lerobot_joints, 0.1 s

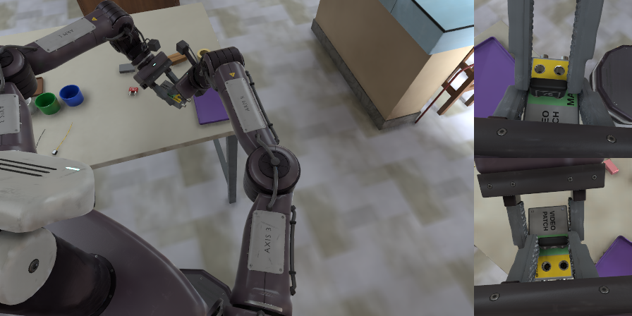R joints 91 -19 -88 35 -51 25 -118, 565 305 187, 0 73 -68, 100 0 0, 31. L joints 102 55 -112 65 -70 57 -164, 560 307 155, 0 -73 -68, -100 0 0, 50. Torso joints 675. Camera 109 -178 859, 44 25 -86, 52 -85 1
{"right_j1.pos": 90.8, "right_j2.pos": -18.8, "right_j3.pos": -87.5, "right_j4.pos": 34.9, "right_j5.pos": -51.0, "right_j6.pos": 24.7, "right_j7.pos": -117.9, "right_grip.pos": 28, "left_j1.pos": 102.5, "left_j2.pos": 55.2, "left_j3.pos": -112.4, "left_j4.pos": 64.7, "left_j5.pos": -69.6, "left_j6.pos": 57.4, "left_j7.pos": -163.5, "left_grip.pos": 45, "t1.pos": 674.5}

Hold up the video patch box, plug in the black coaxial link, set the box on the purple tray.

{"right_j1.pos": 91.0, "right_j2.pos": -19.0, "right_j3.pos": -87.6, "right_j4.pos": 34.6, "right_j5.pos": -51.3, "right_j6.pos": 25.1, "right_j7.pos": -117.8, "right_grip.pos": 0, "left_j1.pos": 102.4, "left_j2.pos": 55.2, "left_j3.pos": -112.5, "left_j4.pos": 64.7, "left_j5.pos": -69.5, "left_j6.pos": 57.2, "left_j7.pos": -163.5, "left_grip.pos": 36, "t1.pos": 674.6}
